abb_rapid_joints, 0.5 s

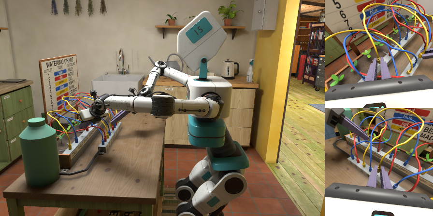R joints 113 28 -119 115 36 -45 93, 568 5 97, 72 41 -55, 49 -87 -2, 12. L joints 107 46 -110 82 114 -34 -14, 680 167 128, 58 -52 -63, -66 -75 1, 12. Torso joints 236. Base. Camera 242 1375 570, 3 -96 -27, -100 -4 1
T_ROB_R: MoveAbsJ [112.6,27.7,-119.0,115.3,35.8,-44.5,92.6], vmax, fine, tool0;
T_ROB_R: g_MoveTo 12.1;
T_ROB_L: MoveAbsJ [106.6,45.9,-110.1,82.3,114.2,-33.7,-14.1], vmax, fine, tool0;
T_ROB_L: g_MoveTo 12.1;
Set_torso [235.7];
Set_base [0.0,0.0,0.0];

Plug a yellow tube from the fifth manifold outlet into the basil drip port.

T_ROB_R: MoveAbsJ [110.7,27.5,-119.0,115.2,33.1,-45.6,93.3], vmax, fine, tool0;
T_ROB_R: g_MoveTo 0.2;
T_ROB_L: MoveAbsJ [105.8,46.0,-110.5,82.7,112.8,-32.2,-13.8], vmax, fine, tool0;
T_ROB_L: g_MoveTo 0.2;
Set_base [-0.1,0.0,0.0];
